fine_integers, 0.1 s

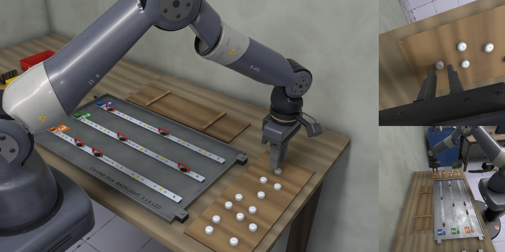R 553 -310 37, 1 1 -100, -100 1 -1, 24. Base. Camera -195 -599 640, 67 50 -55, 60 -80 1
55252,-30970,3681,-22059,22261,-6,2355,0,0,0

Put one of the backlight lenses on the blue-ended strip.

55597,-31541,2899,-22064,22265,-60,2355,3,2,-3
